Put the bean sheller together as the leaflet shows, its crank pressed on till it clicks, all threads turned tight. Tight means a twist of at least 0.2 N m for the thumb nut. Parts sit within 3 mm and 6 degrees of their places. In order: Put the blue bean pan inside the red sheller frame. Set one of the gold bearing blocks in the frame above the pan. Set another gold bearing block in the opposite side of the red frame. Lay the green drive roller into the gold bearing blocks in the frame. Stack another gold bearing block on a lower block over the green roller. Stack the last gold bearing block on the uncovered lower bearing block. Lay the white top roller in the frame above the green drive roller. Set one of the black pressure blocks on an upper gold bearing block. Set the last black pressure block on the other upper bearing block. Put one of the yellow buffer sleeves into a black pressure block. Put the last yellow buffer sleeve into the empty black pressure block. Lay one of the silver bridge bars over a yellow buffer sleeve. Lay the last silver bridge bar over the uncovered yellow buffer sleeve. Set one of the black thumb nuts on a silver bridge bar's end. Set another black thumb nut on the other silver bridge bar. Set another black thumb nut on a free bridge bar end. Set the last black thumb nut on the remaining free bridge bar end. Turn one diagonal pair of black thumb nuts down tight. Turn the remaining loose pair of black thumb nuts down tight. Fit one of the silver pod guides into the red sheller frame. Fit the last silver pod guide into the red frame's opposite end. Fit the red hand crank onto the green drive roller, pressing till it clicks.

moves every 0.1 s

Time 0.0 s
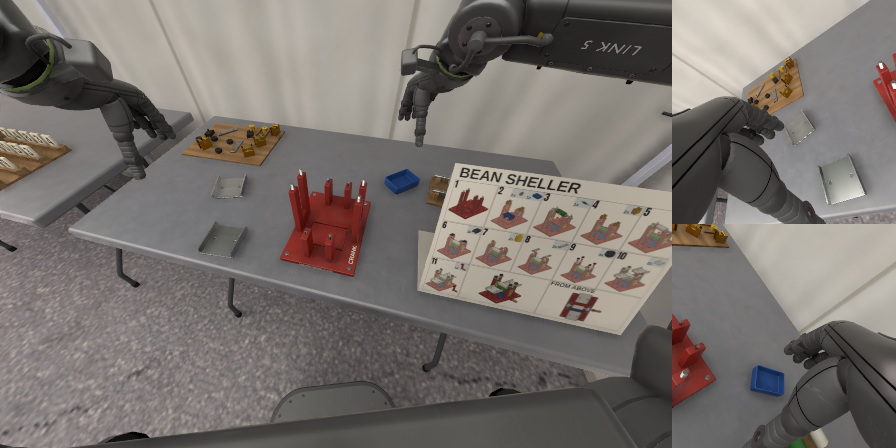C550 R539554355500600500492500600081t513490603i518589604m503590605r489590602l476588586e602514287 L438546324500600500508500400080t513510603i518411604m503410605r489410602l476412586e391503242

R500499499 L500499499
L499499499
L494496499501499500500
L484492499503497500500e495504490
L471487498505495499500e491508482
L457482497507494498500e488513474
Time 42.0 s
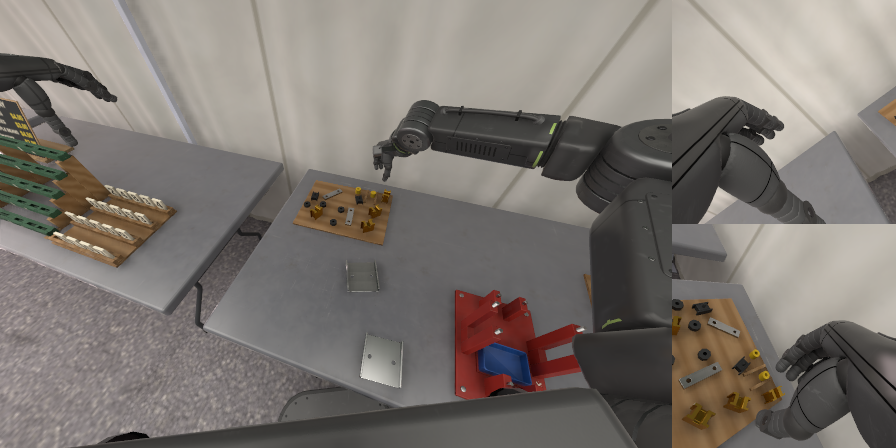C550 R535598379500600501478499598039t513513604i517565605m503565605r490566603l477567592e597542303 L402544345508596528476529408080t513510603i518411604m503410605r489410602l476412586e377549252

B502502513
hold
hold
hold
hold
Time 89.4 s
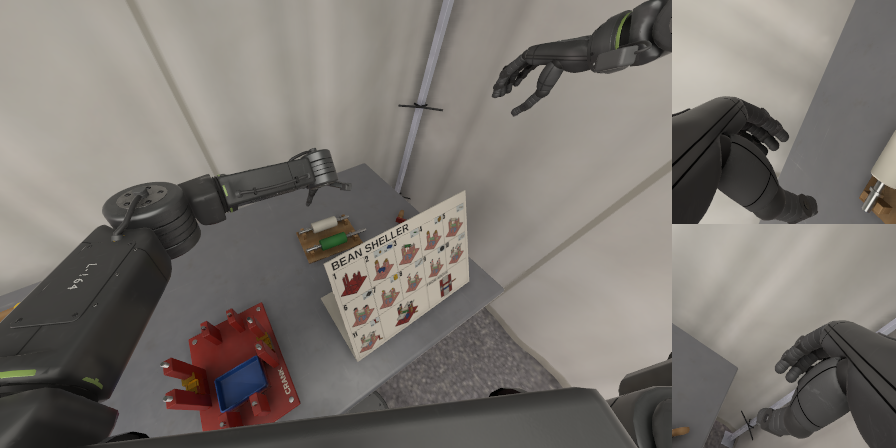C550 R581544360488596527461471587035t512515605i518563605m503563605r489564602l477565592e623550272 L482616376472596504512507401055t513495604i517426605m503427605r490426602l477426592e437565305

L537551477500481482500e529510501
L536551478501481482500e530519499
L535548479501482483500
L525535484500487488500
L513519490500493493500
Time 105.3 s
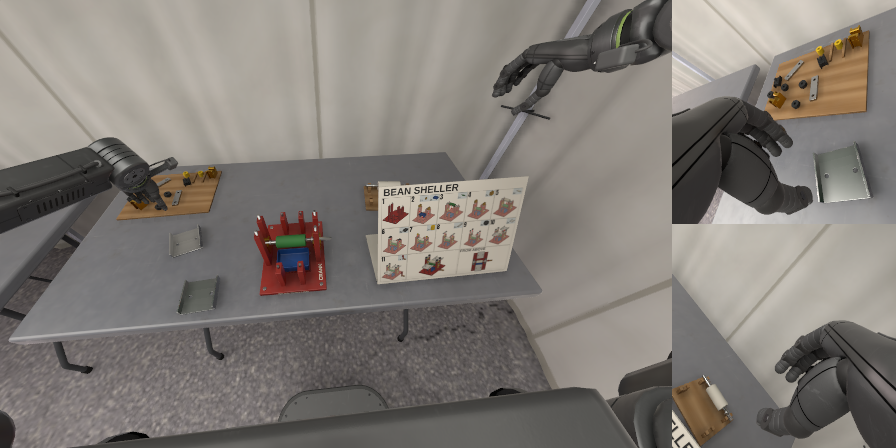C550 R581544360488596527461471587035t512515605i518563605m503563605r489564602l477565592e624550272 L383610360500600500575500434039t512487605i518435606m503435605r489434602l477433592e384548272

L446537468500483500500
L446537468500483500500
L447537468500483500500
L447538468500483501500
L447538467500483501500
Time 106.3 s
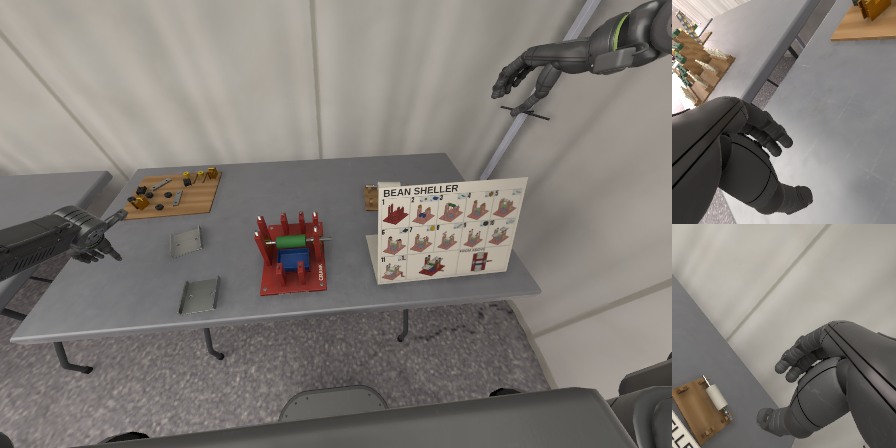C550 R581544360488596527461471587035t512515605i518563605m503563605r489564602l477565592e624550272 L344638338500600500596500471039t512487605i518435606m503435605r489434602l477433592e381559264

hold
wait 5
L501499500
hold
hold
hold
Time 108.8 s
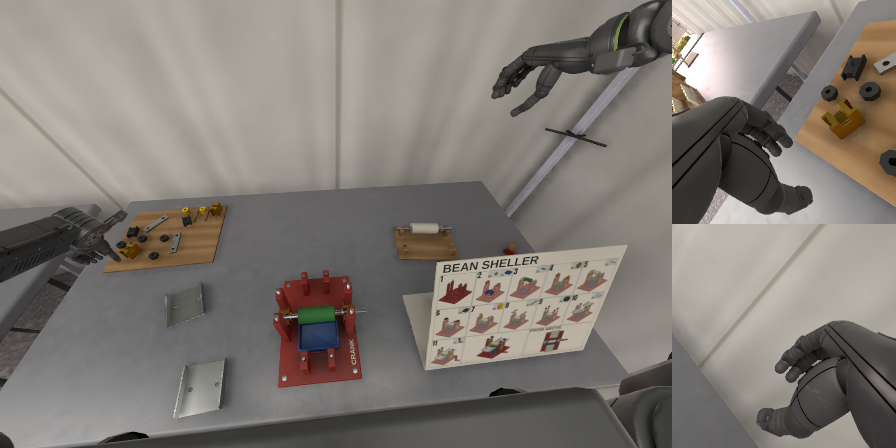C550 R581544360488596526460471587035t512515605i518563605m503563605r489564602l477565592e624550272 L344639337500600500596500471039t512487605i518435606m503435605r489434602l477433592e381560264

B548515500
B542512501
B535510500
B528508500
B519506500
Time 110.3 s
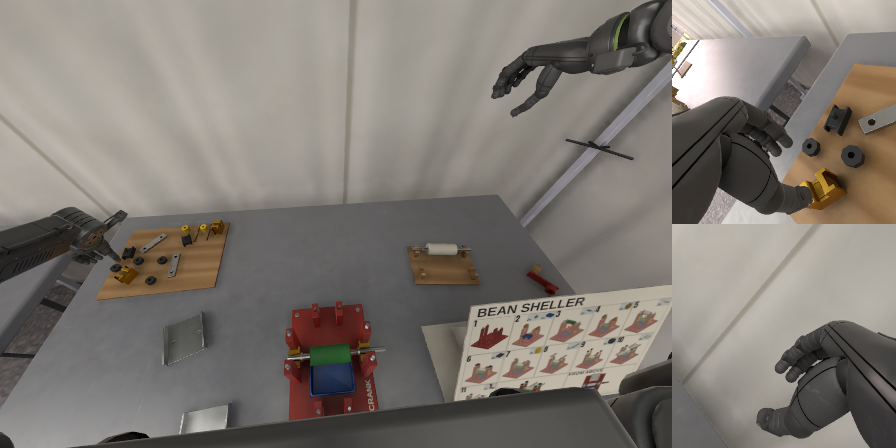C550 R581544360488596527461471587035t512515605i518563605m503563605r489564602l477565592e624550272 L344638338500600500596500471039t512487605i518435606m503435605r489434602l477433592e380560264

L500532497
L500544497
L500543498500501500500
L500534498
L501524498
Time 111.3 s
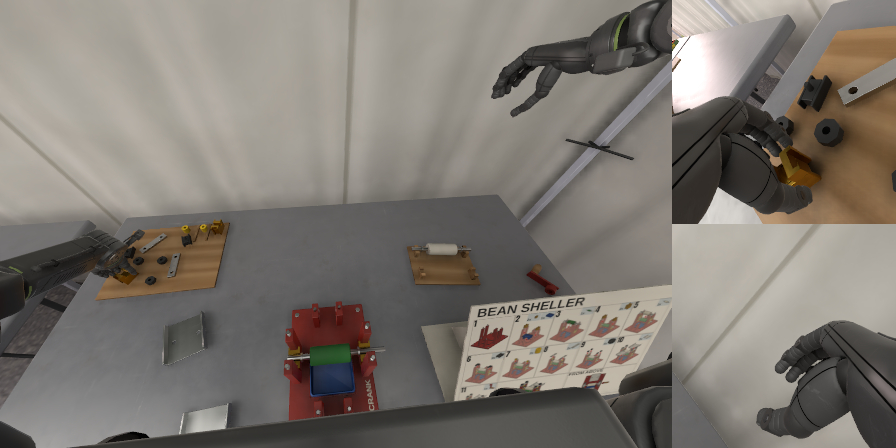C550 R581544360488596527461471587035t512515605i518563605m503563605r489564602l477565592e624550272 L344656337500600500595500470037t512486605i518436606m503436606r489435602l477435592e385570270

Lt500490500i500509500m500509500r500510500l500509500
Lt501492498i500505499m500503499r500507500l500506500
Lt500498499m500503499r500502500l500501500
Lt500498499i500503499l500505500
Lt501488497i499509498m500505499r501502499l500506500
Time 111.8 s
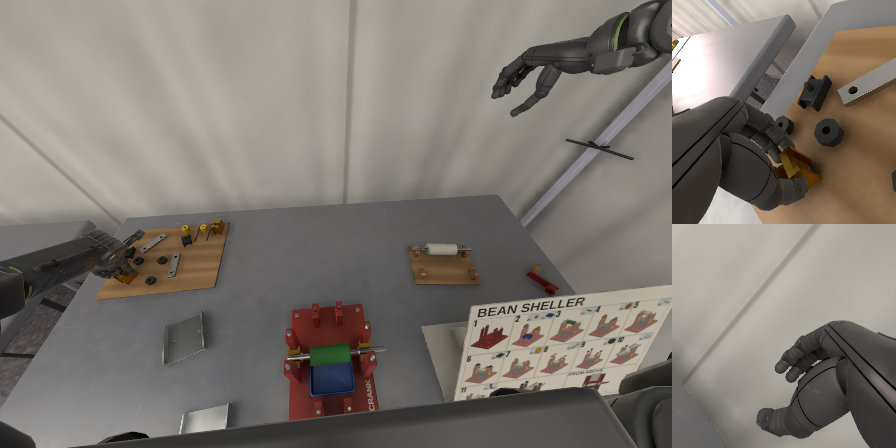C550 R581544360488596527461471587035t512515605i518563605m503563605r489564602l477565592e624550272 L344656337500600500595500470023t513479604i518443605m503443605r489443602l477444592e385570270

Lt502478493i499513497m500506498r501504499
L500498499t502474491i499515496m500506498
L500494499
L500488499r500504499
L500478499i500516495m501506498
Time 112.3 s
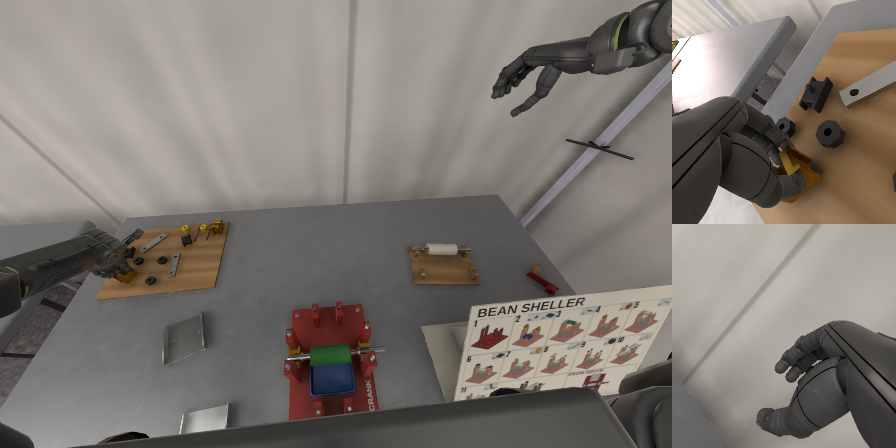C550 R582544360488596527461471587035t512515605i518563605m503563605r489564602l477565592e624550272 L344655337500600500595500470019t513476604i517443606m503445605r490444602l477448592e385569269

L500468499
L501459499e489476488
L501456499
L501466499
L501480499t501478491m500505498
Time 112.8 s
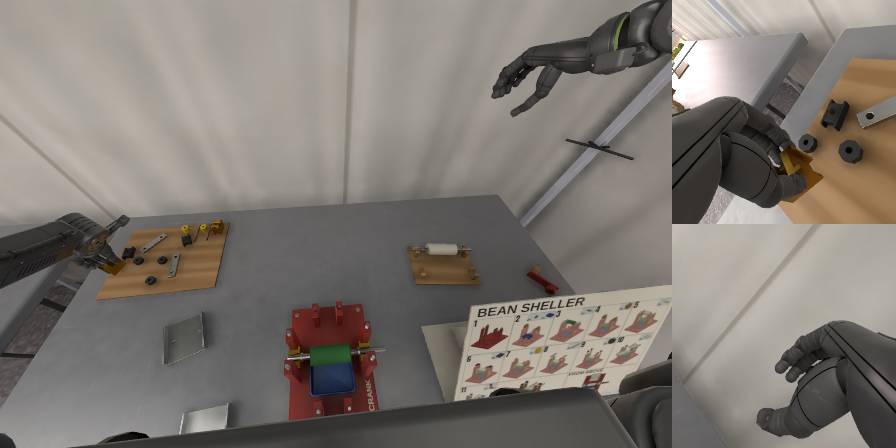C550 R581544360488596527461471587035t512515605i518563605m503563605r489564602l477565592e624550272 L344641337500600500595500470019t513476604i518443606m504445605r489443602l477448592e381561264

hold
hold
L500498499
hold
hold
hold
L501498498
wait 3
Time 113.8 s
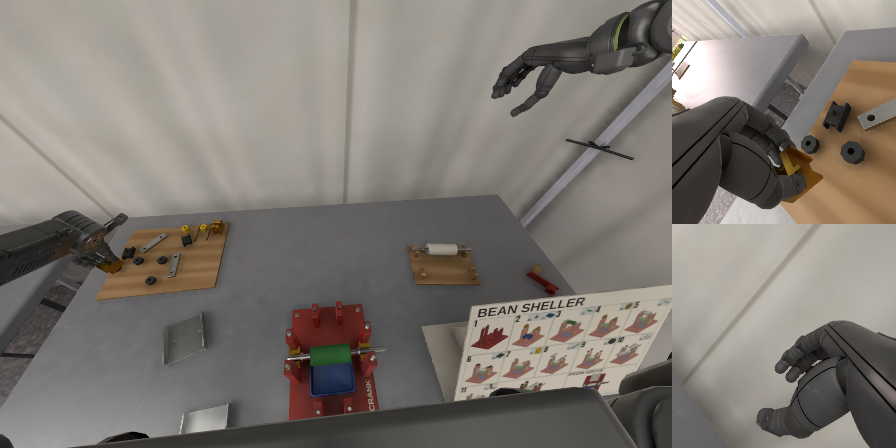C550 R582544360488596527461471587035t512515605i518563605m503563605r489564602l477565592e624550272 L344640337500600500595500470019t513476604i518443606m504445605r489443602l477448592e380560263

B499501499
B496506492
B490516477
B483529460
B477541446
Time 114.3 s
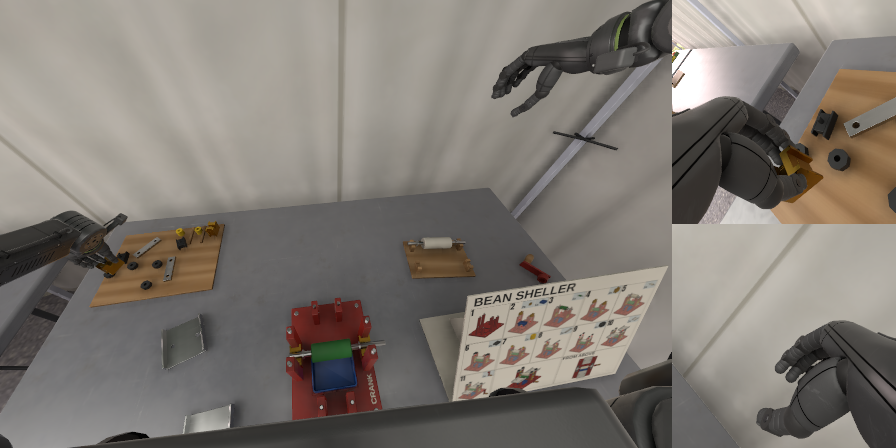C550 R581545359487596526461471587035t512515605i518563605m503563605r489564602l477565592e623550270 L343639336500600499595500470019t513476604i518443606m504445605r489443602l477448592e379560261

L497500496 B473549436
B471554428
B470556425
B471554427
B473549434
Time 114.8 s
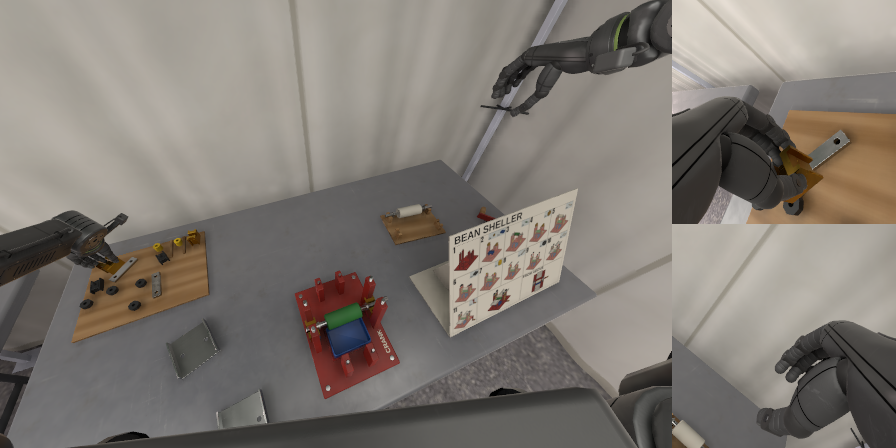C550 R582544360488596527461471587035t512515605i518563605m503563605r489564602l477565592e624550273 L344640337500600500595500470019t513476604i518443606m504445605r489443602l477448592e381560264

B477541444
Lt500478492m500506498r500505498 B482532457
B489520473
hold
hold
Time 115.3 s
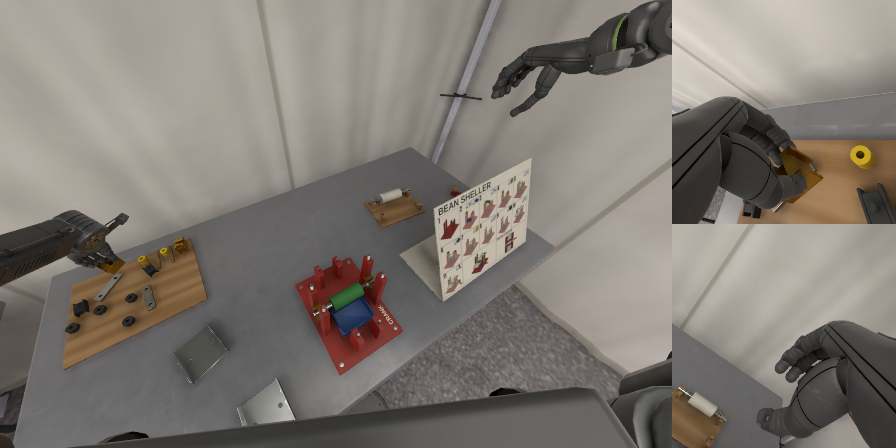C549 R582544360488596527460471587035t512515605i518563605m503563605r489564602l477565592e625551273 L345640337500600500595500470019t513476604i518444606m503446605r489444602l477448592e382560265

hold
Lt500479492i499514495r501504499
hold
Lt500479493m500505498
Lt500478492
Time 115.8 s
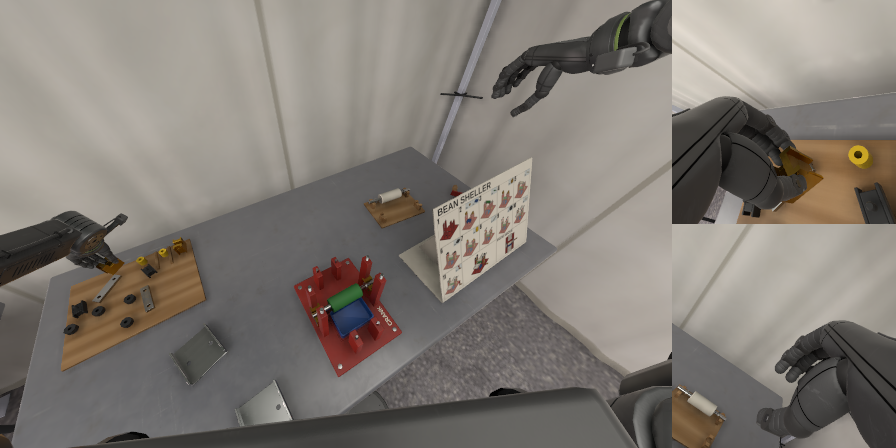C550 R581544360488596527461471587035t512515605i518563605m503563605r489564602l477565592e624550272 L344640337500600500595500470019t513476604i518444605m503446605r490444602l477448592e380560263

Lt500477492i499515495
hold
Lt501477492
hold
hold
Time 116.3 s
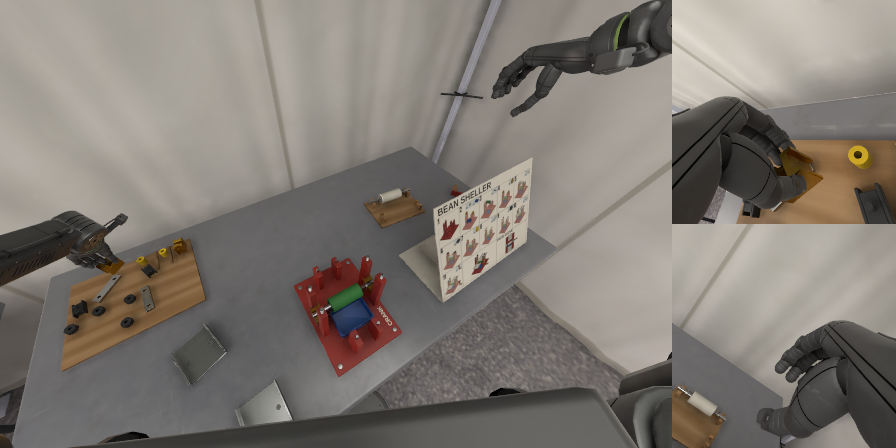C550 R581544360488596527461471587035t512515605i518563605m503563605r489564602l477565592e624550272 L344640337500600500595500470019t512477604i518444605m503446605r490444602l477448592e380560263

hold
L522491497500508500500
L544483495500516500500t501478492i499514495m501505497
L562476493500523500500
L569473492500526500500
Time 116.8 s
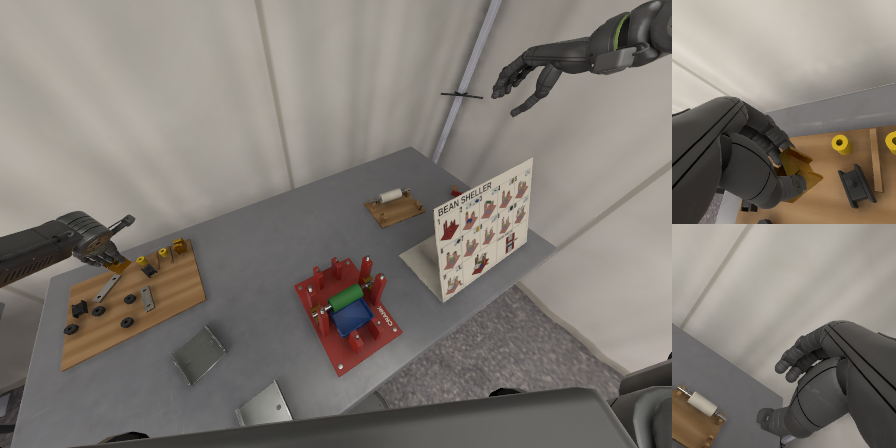C550 R582544360488596526460471587035t512515605i518563605m503563605r489564602l477565592e624550272 L354637335500600500591500458019t512477604i517444605m504446604r490444602l477448592e378558257

L571472492500527500500
L571473492500527500500t501477491i500515495m500501500
L571473493500527500500e495491485
L571473492500527500500
L572473492500527500500
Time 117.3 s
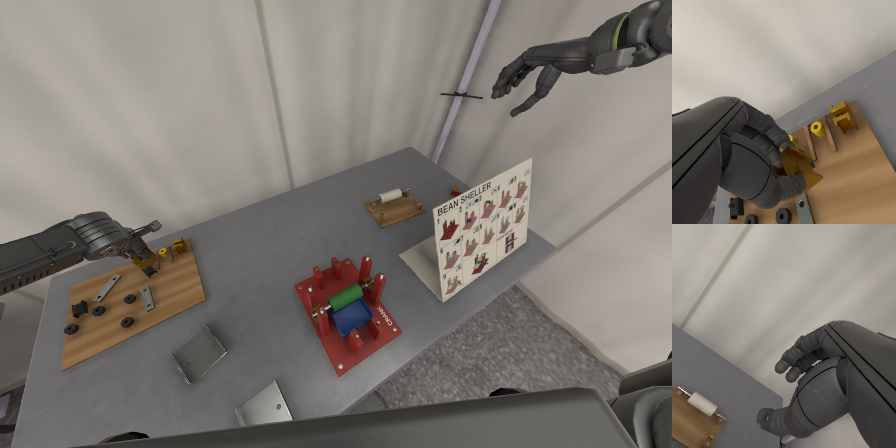C550 R581544360488596527461471587035t512515605i518563605m503563605r489564602l477565592e624550272 L381627333499600500570501428017t512476604i518444605m504449603r490443602l477448592e375554249

L571473491500527500500
L571474492500527499500
L571474492500527499500
L571474492500527499500
Re498500501 L572475492500527500500e504492517
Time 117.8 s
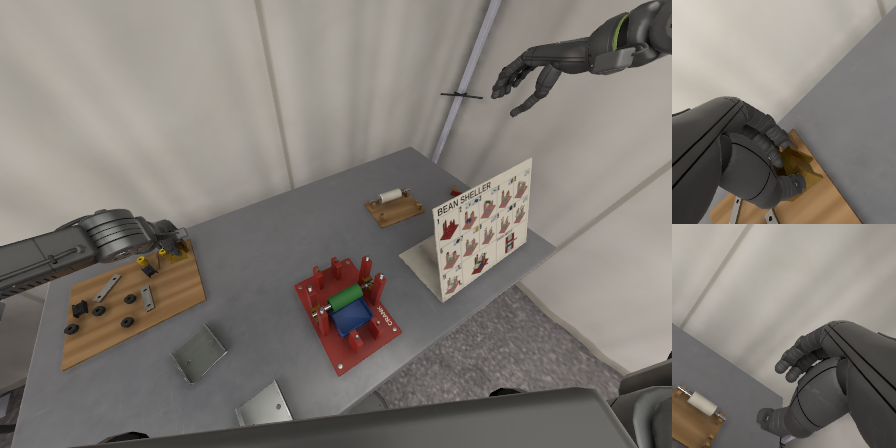C550 R581544360488596527461471587035t512515605i518563605m503563605r489564602l477565592e624550272 L409617330499600501540501408017t512476604i518444605m504449603r490443602l477448592e374553249

L572476492500527500500e506491522
L572479492500527500500e508490527
L572482492500527500500t502477492r500506498e511491532
L572485492500527500500e513491536
L573489491500527500500e518492541
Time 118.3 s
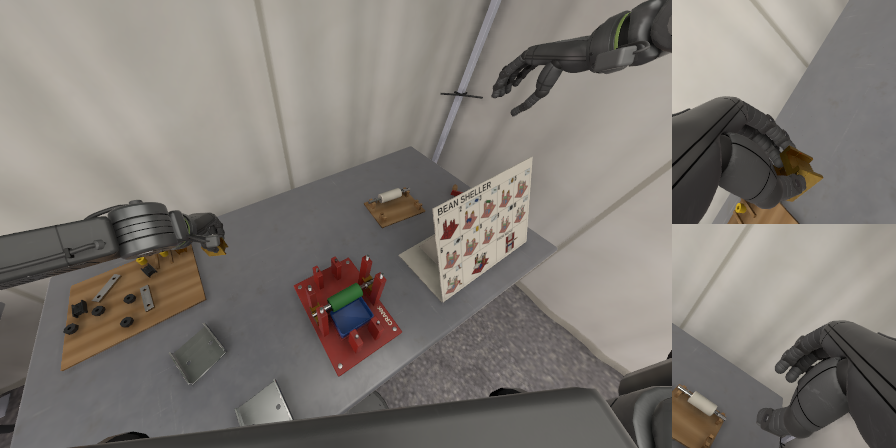C550 R581544360488596527461471587035t512515605i518563605m503563605r489564602l477565592e624550272 L437609327499600502504502400017t512476604i518444605m504449603r490443602l477448592e378549259

L573491491500527499500e520493542
L574495491500527499500t502478492m500500501e526496546
L574497492500527499500e531496548
L574498491500527499500t502479493i499514496r500505498e534496548
L574499491500527499500t502480493m500499500e540495548
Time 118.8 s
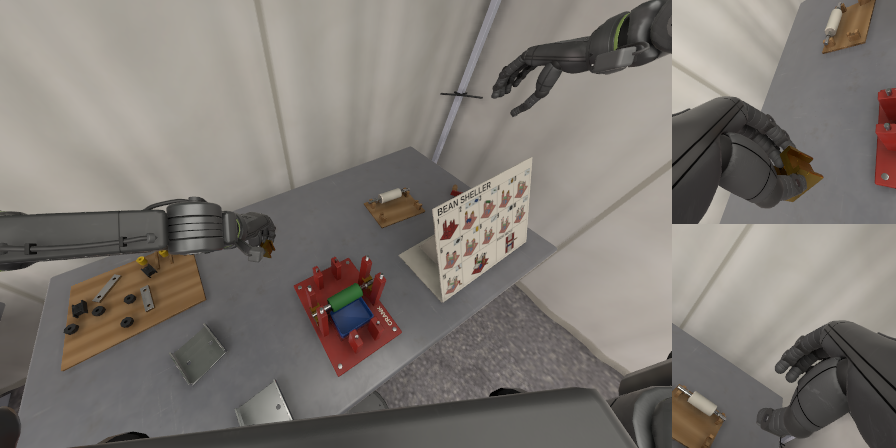C550 R581544360488596527461471587035t512515605i518563605m503563605r489564602l477565592e624550272 L466607324500600502468502405017t513476604i518444605m504449604r489443602l477448592e388547277

L574499491501527499500t501482494i499513496
L574499491501527500500t501484495r500504499
L574498491501527499500i499513496
L574498491500526499500t501483494e553497538
L574498492500526499500t501480493i499516495m500502500l500502500e557497535
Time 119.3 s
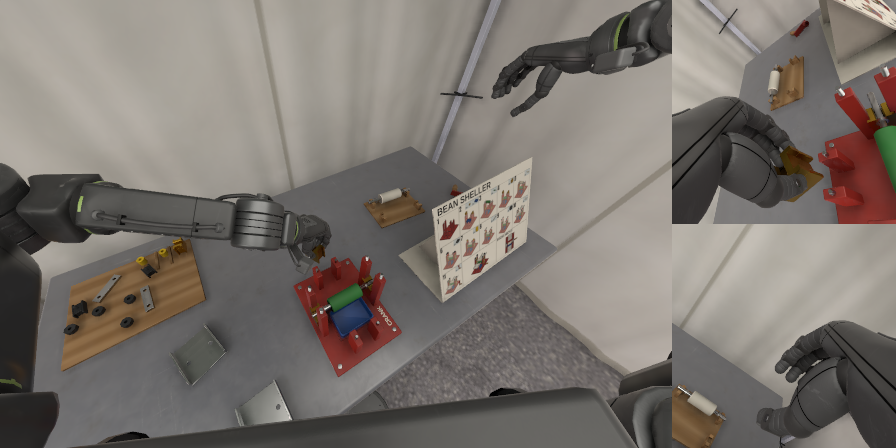C550 R581544360488596527461471587035t512515605i518563605m503563605r489564602l477565592e623550272 L495607321501600502436502423018t513476604i518443605m504448604r489443602l477448592e406546294

L574499492500526499500t501478492i499517495e558496531
L574500492501527499500t501476491i499518494r501505499e561498527
L571504492501526499500e558500522
L554515493501520499500t501478493i500517495e548510516
L533527495t501480493i500515495e532520510
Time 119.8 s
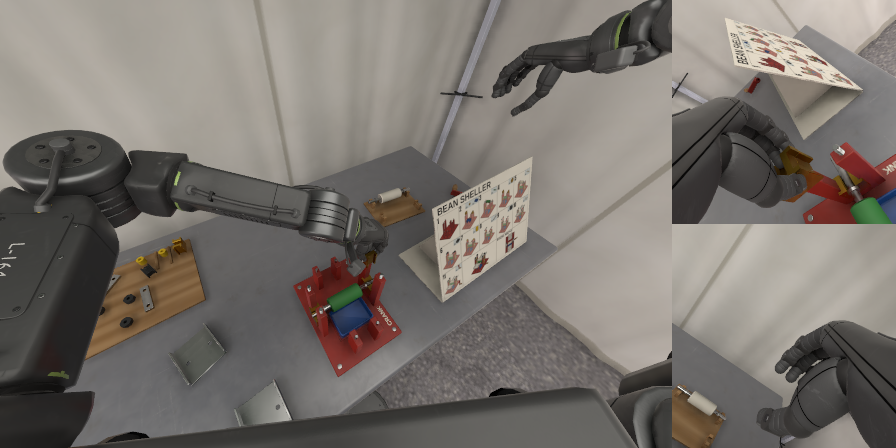C550 R581544360488596527461471587035t512515605i518563605m503563605r489564602l477565592e623550272 L523608318501600502413502450017t513476604i517443606m503449604r489443602l477450592e429545305

L515525497500505499500t501482494i500514496m500499500e516519505
L504517499t500485496i499512497e507513502
L500506499t500488497i500511497m500498501r500504498
Lt500489497i500510497
L500499499501500499500t500489497m500498501r500503499
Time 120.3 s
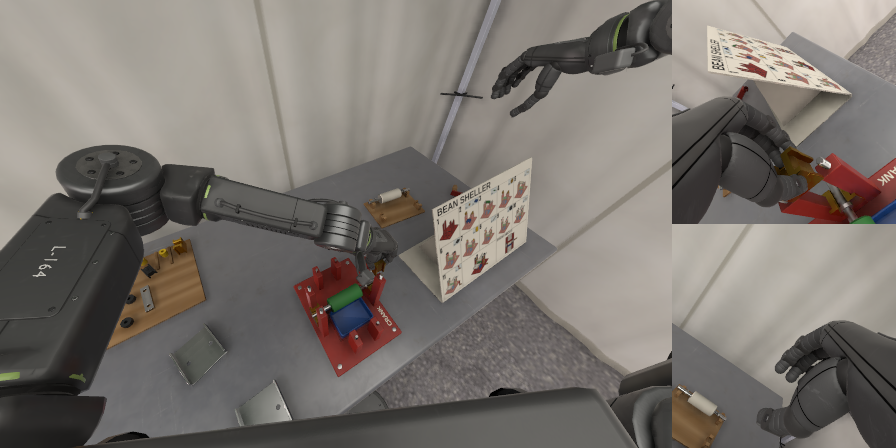C550 R581545360488596527461471587035t512515605i518563605m503563605r489564602l477565592e623550272 L527616317502600502411502454018t513477605i518444606m503448604r489444602l477450592e433551306

Lt500490498i499508498r500502499
hold
Lt500488497i499508498
Lr500501500
Lt500490497
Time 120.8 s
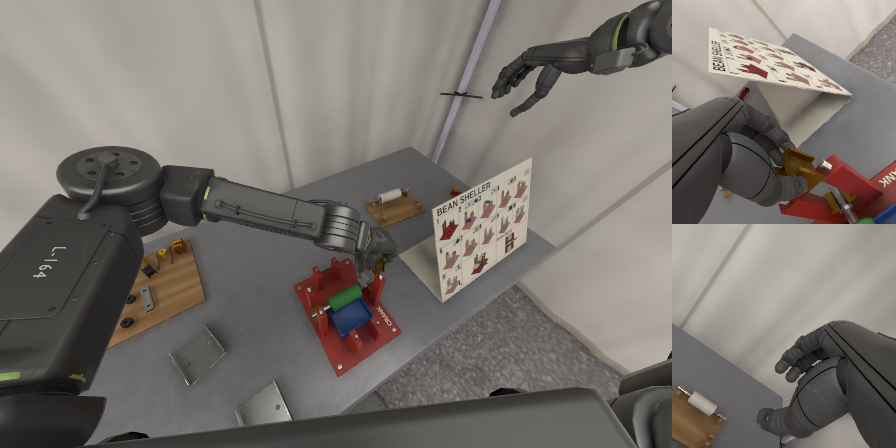C550 R581545360488596527461471587035t512515605i518563605m503563605r489564602l477565592e623550272 L527616317503600502411503454019t512477605i518444606m503446605r489443602l477450592e433551306

hold
L498498499
Lt501488497i500509498m500501500r500503499
Lt501484496i500511497m500502499
Lt501483495
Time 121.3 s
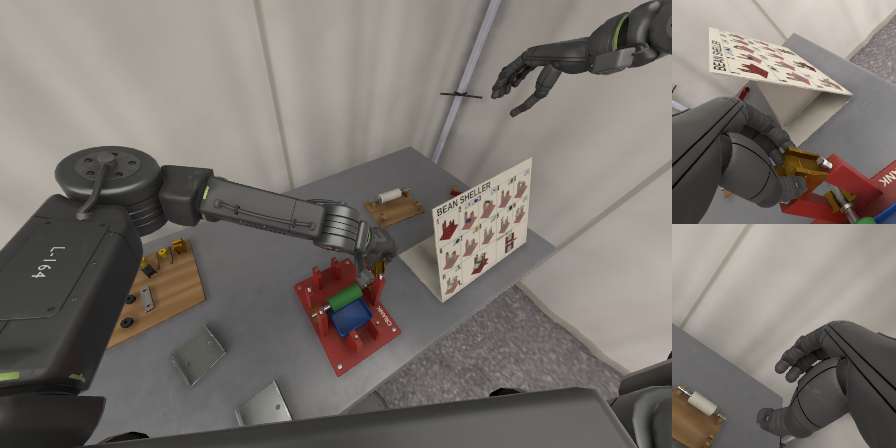C550 R581545360488596527461471587035t512515605i518563605m503563605r489564602l477565592e623550272 L527616318503600502411503454018t511476605i519444606m503447605r489445601l477450592e433551306

Li499513496m500503499r501500500l500501500
Lt504488497i498511497m500502500
Lt505489497m500501500
L499499498502499501500t505491498i498510497m500499500
L499499497506497502500t503493499i499509498r500499501
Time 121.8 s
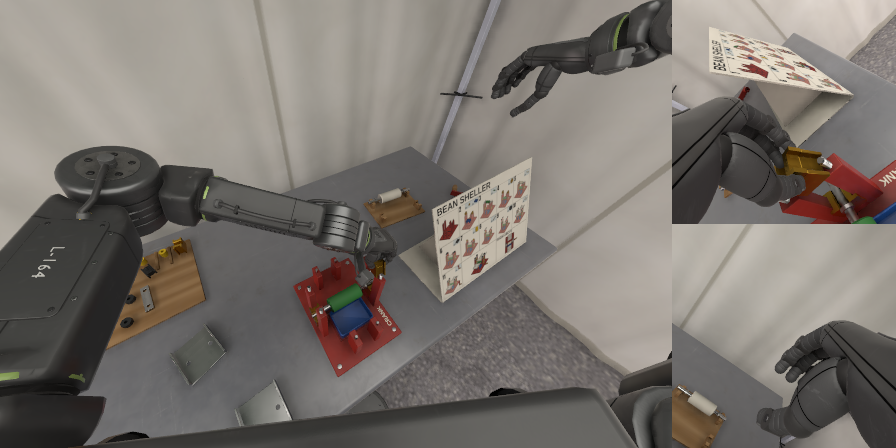C550 R581545360488596527461471587035t512515605i518563605m503563605r489564602l477565592e623550272 L527616318502600503411503454017t512476604i518443606m503448605r490445601l477451592e433551306

L499500496509495504500t502494499i499508498m500498501
L500499496511493504500
L500499496512492504500t501494499
L500499496513492504500t501495499i499507498
L500499496513493504500t501496499i500506499
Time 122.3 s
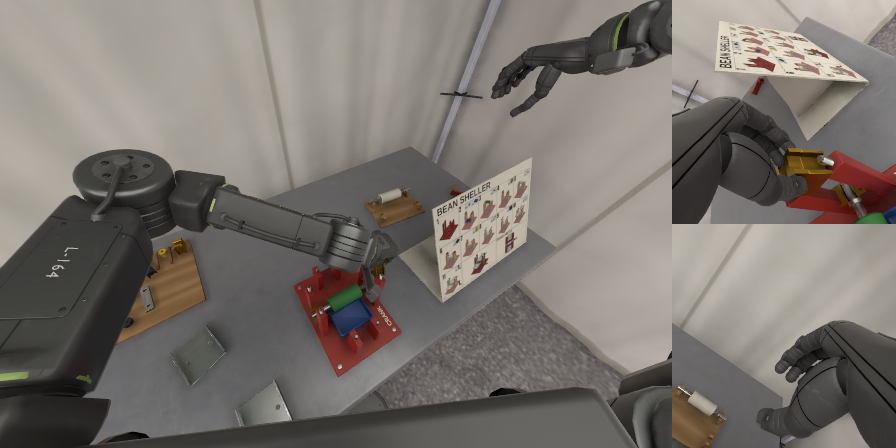C550 R581545360488596527461471587035t512515605i518563605m503563605r489564602l477565592e623550272 L527616317496599516415506447019t512477605i518444606m503447605r490444602l477451592e436553306

L500499496513493505500
L500499496512493505500t501496499i500505499
L500500496512492505500
L500500497511494504500i499504499
L500499498507496502500t501496499
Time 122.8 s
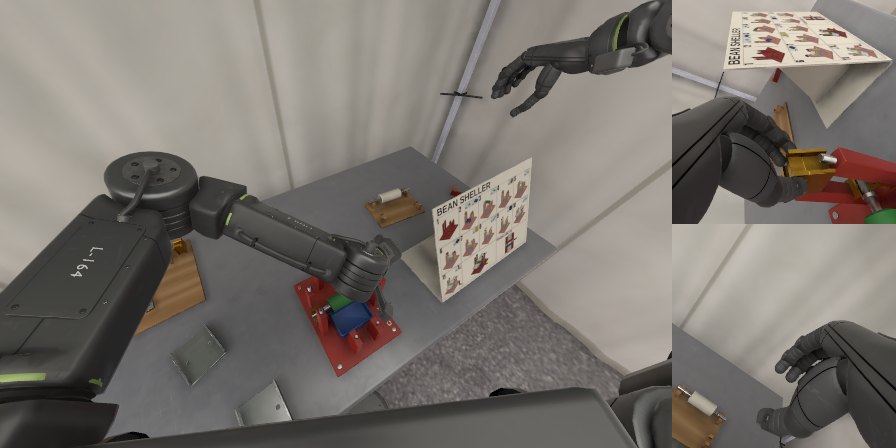C550 R581545360488596527461471587035t512515605i518563605m503563605r489564602l477565592e623550272 L527616317488594532421510440020t512478605i518444606m503447605r490444602l477451592e443554307

L499501498t501495499e508500500
L499506498t502494499i500505499e503503500
L499513498t502492498i500506498m500501499r500501500e504505500
L499520499i500507498
L499527499
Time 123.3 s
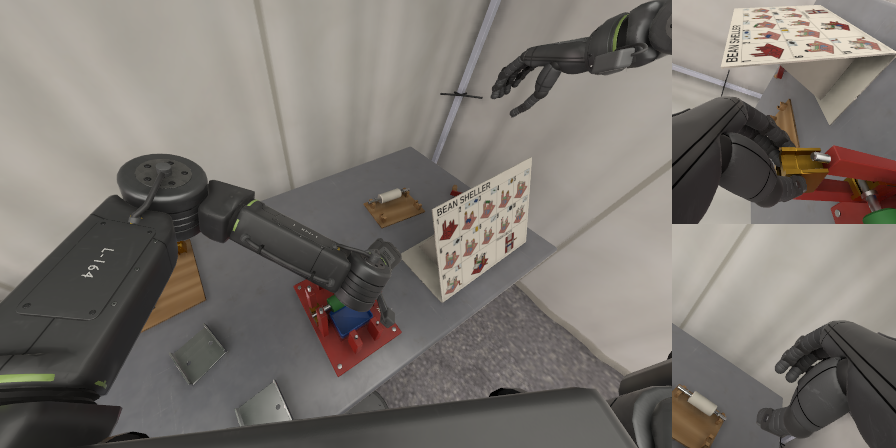C550 R581544360488596527461471587035t512515605i518563605m503563605r489564602l477565592e623550272 L527619317487593535422512439019t512477605i518444606m503446605r490444602l477451592e445555307

L499533498t502490498i499509498m501503499r500501500
L500539496t502484496i499511497m501505499r500502499
L500542495t503476492i499515495m502509498r500502499
L498545496r501499502e505528496
L496542499r502497504
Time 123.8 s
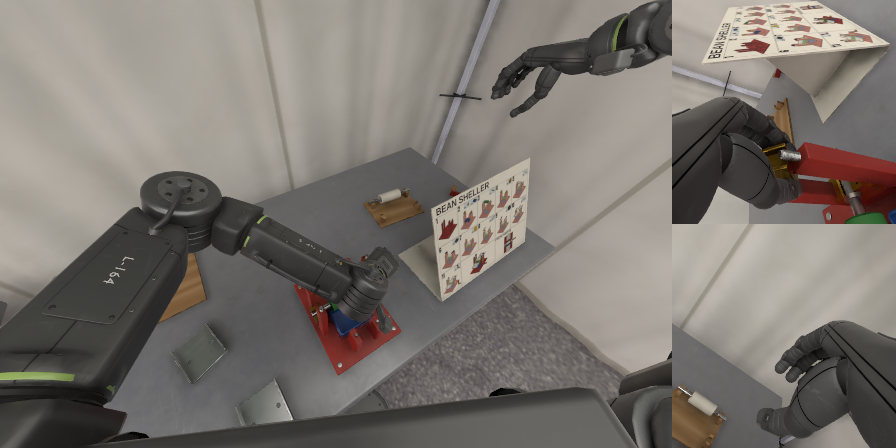C549 R581544360488595527461470587035t512515605i518563605m503563605r489564602l477565592e623551274 L528627319487591539422515440019t507477604i518448605m503443606r486443596l477451592e447562309

L499499503499500500500t508476492r503497506
L499493504r505498506
hold
hold
hold
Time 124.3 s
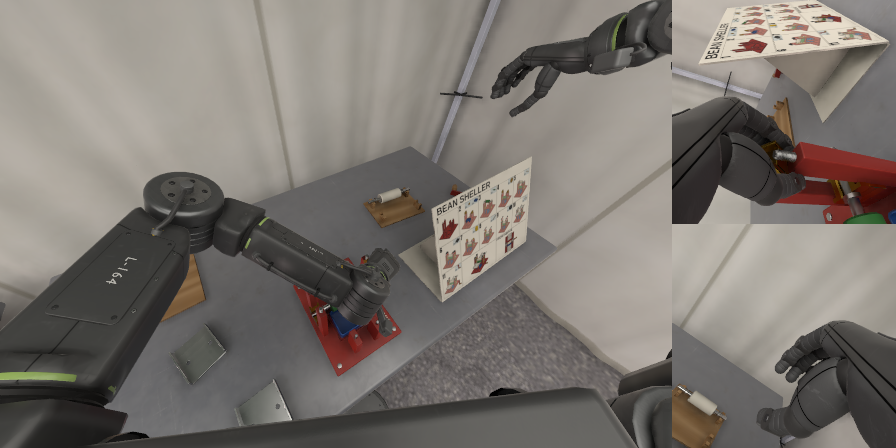C550 R581545360487596526461471587035t512515605i518563605m503563605r489564602l477565592e623550273 L528626317486591540421514440014t512475604i518452604m503444606r488441598l475450592e447562307

L498497502t501488496i499503499m500504498r500499502l501500500
Lt500499500i500499500m500499500r499501499l500499500
Lt500501500i500499500m500499500r499500499
Li500498500m500498500r499499499l500498500
Lt499500499i500498500m500497500r499497500l500497500
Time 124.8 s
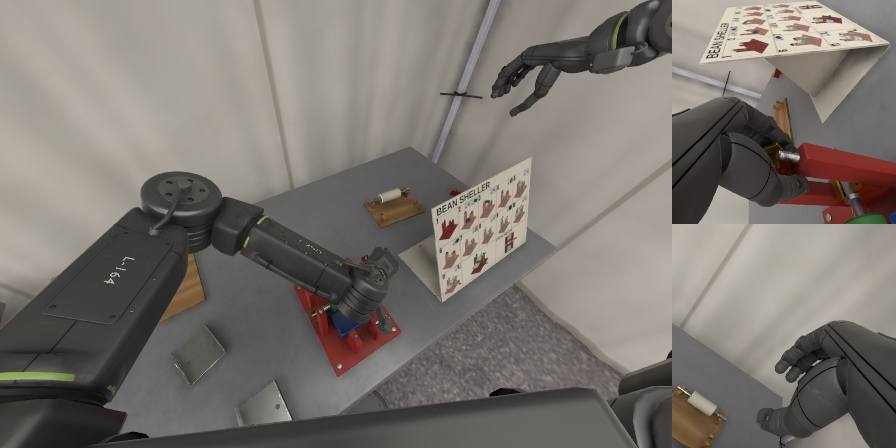C550 R581544360487596527461471587035t512515605i518563605m503563605r489564602l477565592e623550273 L528626317487591538421514440019t514478605i519449604m503443606r488442597l475449592e446562307

Lt498501499i500498500m500496500r499496501l500496500
Lt498507499i499490500m500493499r500488503l501489500
Lt497512499i499485501m500492499r501488503l500487500
Lt497513499i499488501r502491502l502487500
Lt498507500m500497500r502495502
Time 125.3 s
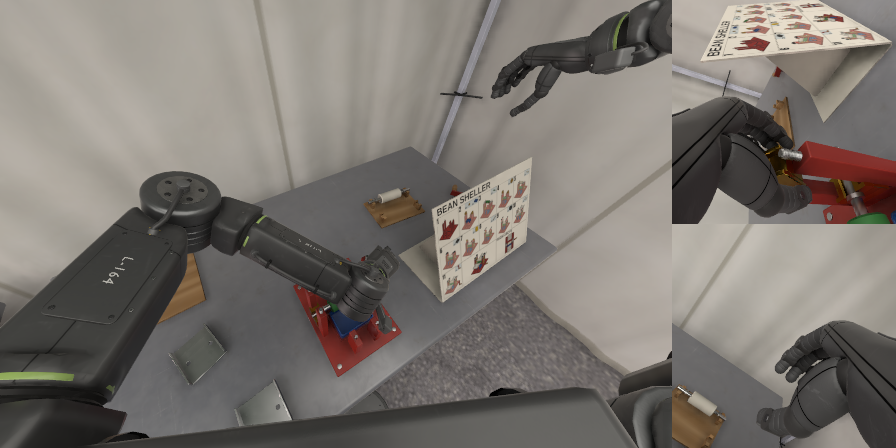C550 R581544360488596527461471587035t512515605i518563605m503563605r489564602l477565592e623550272 L527626318487592538422514440037t513486604i518438605m503435605r488429600l475437592e446562307

Lt500501500i500498500r501499501
Lt501498501r501501501
L500496497t501497501r500504500
L501489495r500504500
L501482492t500499500r500505500
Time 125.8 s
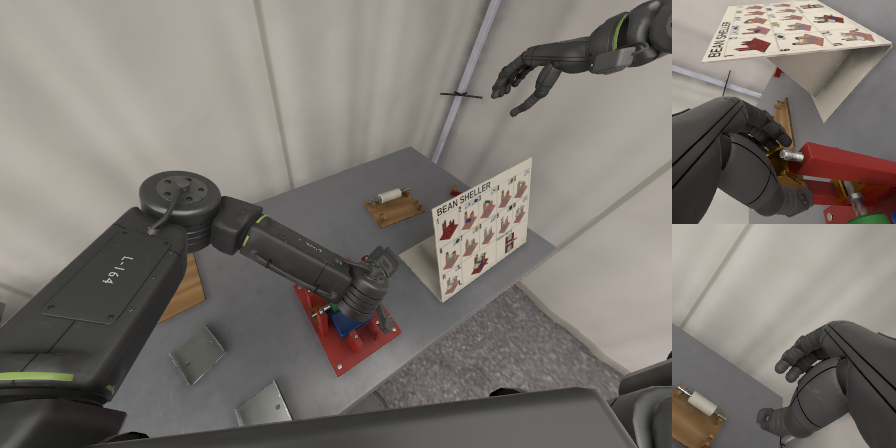C550 R581544360488596527461471587035t512515605i518563605m503563605r489564602l477565592e623550272 L528625317487592538422514440042t513488605i518434605m503433605r489430602l477432592e447561307

L502478491
L502474490e501484502
L502470491e503476502
Re500500500 L502465491e507463501
L502461492e508449500
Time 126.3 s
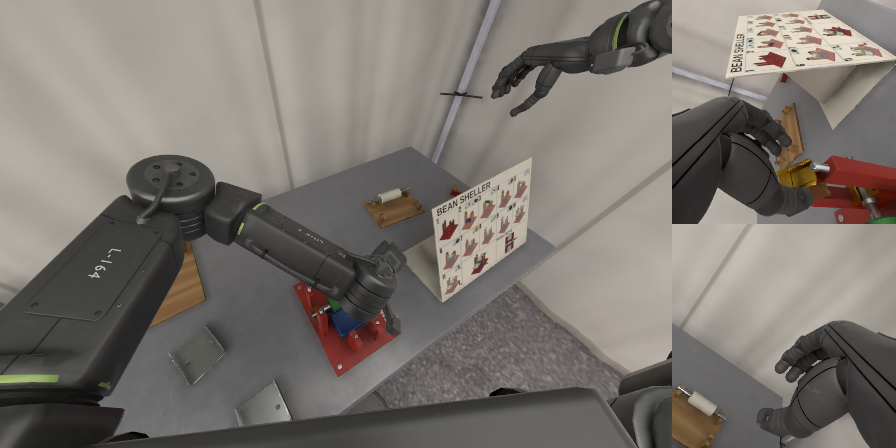C550 R581545360487596527461471587035t512515605i518563605m503563605r489564602l477565592e623550272 L529615314487592538421514440042t513488605i518434605m503433606r489433602l477432592e448554307

L501466493e508451498
L500477495e507465497
hold
hold
hold
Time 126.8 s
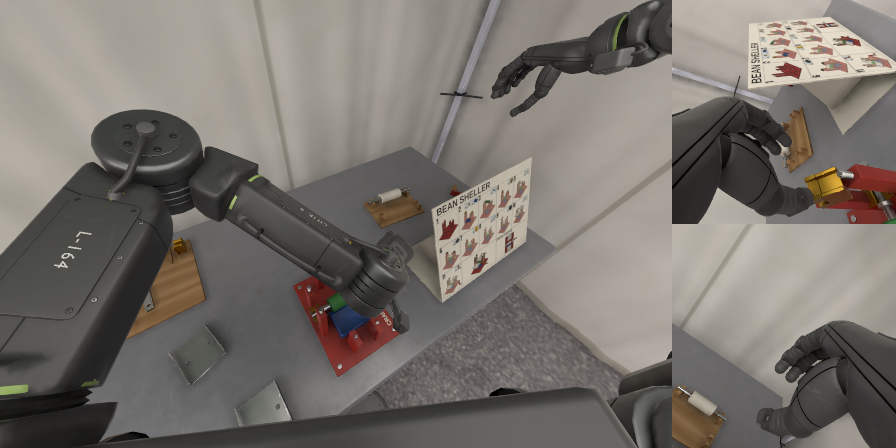C550 R581544360487596527461471587035t512515605i518563605m503563605r489564602l477565592e623550272 L529606313487592538421514440042t513488605i518434605m503433606r489433602l477431592e450541307

hold
R490509492499492498500t500498500i500502500m500502500r500502500l500502500 L483483503499498498500e484482496
R481519485498485497500 L467467507499495496500e466465491
R474527480497479496500 L453453511498493495500e447455485
R470530478496476496500 L447449512498492494500
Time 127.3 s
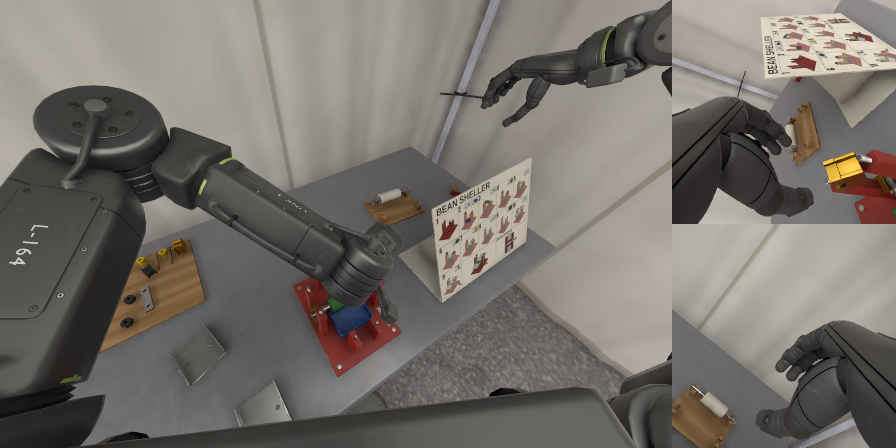C550 R577549357487596523450473582039t512514605i518565605m503565605r489565602l477567592e623551271 L522599315488592537424516437042t513488605i518434605m503433606r489433602l477431592e441533305

R470530478496475495500 L446447512498492495500
R470531478496475495500 L446447512498492495500
R471531478496475495500 L447447512498492495500
R471531478496475496500 L446447513498492495500e437479459
R471531477496475496500 L446447512498492495500e440484456
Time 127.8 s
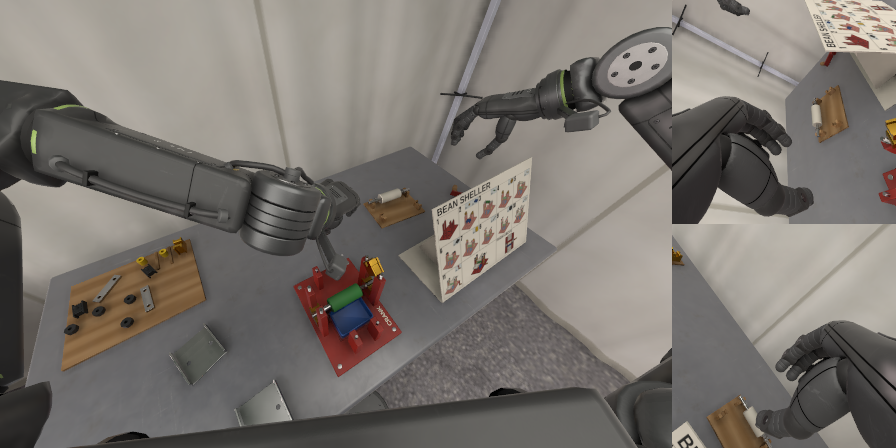C550 R567561349487598515425480564039t512513605i518565605m503565605r489566602l477567592e624554271 L503580319491594533432519429042t513488605i518434605m503433606r489433602l477431592e415522293

R470531477496475495500 L446447512498492494500e444492455
R470531478496475495500 L446447512498493494500
R470531478496476495500 L445448512498492495500
R470531478496476495500 L444450513498492495500
R470531478496475495500 L442453513498492495500
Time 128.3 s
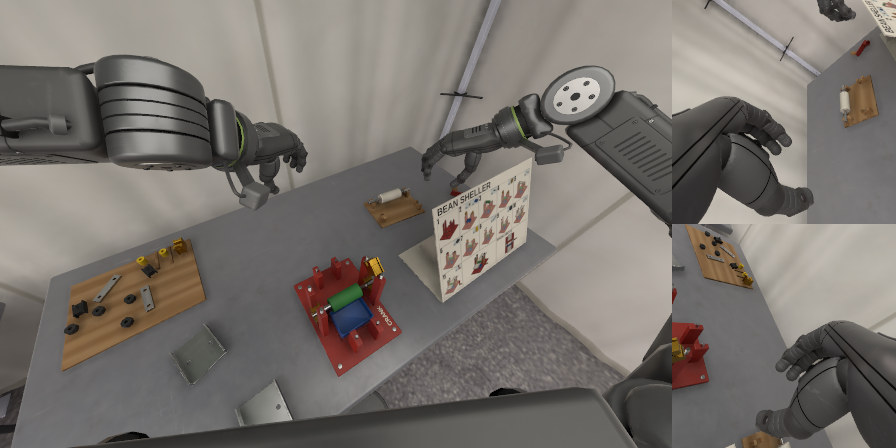C550 R554575340491599505406490533039t512513605i518565605m503565605r489566602l477567592e621558276 L480558326496596529442521421042t513488605i518434605m503433606r489433602l477431592e395520275

R470531478496475495500e488505519 L439459514498492494500
R470531478496475496500e488500519 L435466515499492494500
R470530478496476496500e488496519 L431474516499492494500
R470530477496476496500e486498520 L429481516500492494500
R470531477496475495500e484495523 L428488516500492494500
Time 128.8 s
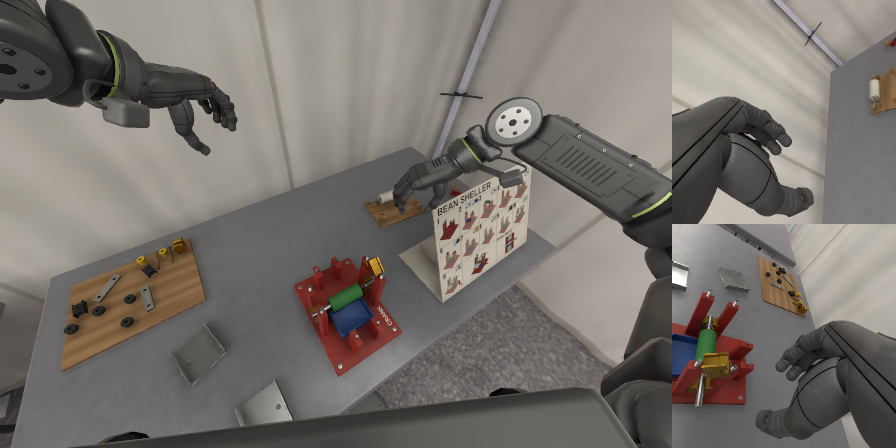C550 R543587331496600497400496500039t512513605i518565605m503565605r489566602l477567592e617559283 L455544332501596527453524415042t513488604i518434605m503433606r489433602l477431592e383527260

R470531478496475495500e481496525 L427494516500491495500
R471531478496475495500e478494527 L427498517500491495500
R471531478496476495500e477492527 L427499517500492495500
R471531478497476495500e474491528 L427500517500492495500
R473530478497477496500e473491527 L427500517500492495500
